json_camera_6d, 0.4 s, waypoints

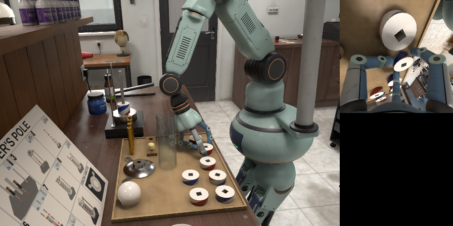R 109 125 923, 43 88 20, 83 -30 -47, 52, tips 0 -15 132, 37 22 147, -37 21 147. Base. Camera 494, -3 -92 -39
{"arm": {"position": [0.109, 0.125, 0.923], "rotation": [0.353, -0.366, 0.861, 0.831, -0.300, -0.468], "gripper": 0.052, "thumb": [0.000, -0.015, 0.132], "index": [0.037, 0.022, 0.147], "middle": [-0.037, 0.021, 0.147]}, "base": [0.000, 0.000, 0.000]}

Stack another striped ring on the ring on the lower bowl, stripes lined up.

{"arm": {"position": [0.109, 0.124, 0.922], "rotation": [0.354, -0.369, 0.860, 0.832, -0.295, -0.469], "gripper": 0.043, "thumb": [0.000, -0.015, 0.132], "index": [0.032, 0.018, 0.147], "middle": [-0.032, 0.018, 0.147]}, "base": [0.000, 0.000, 0.000]}
